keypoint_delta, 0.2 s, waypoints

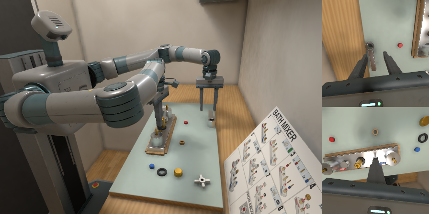R -30 441 778, 1 100 0, -49 1 -87, 0. L 222 441 911, 0 100 0, -99 0 15, 55. Base. Camera 556, -2 42 91, 100 5 0

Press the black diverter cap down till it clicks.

R501517500498501499498501499 L501501500500500500500500500 B500500500
